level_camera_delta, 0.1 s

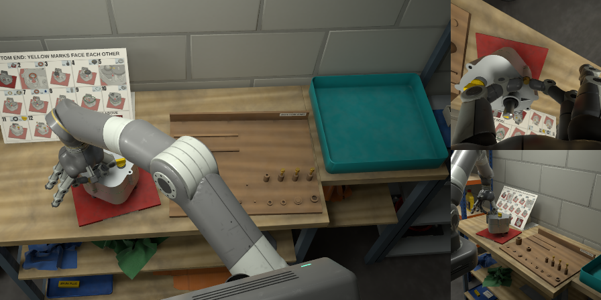R -322 1276 720, 1 100 0, -89 1 -46, 11, tips 0 -19 157, 30 109 169, 0 16 160, -30 108 171. Base. Camera 1441, 4 84 54, 100 -4 0

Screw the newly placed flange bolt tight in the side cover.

R499500499500476501501t500499500i500513490m500500500r500512491 B500500500
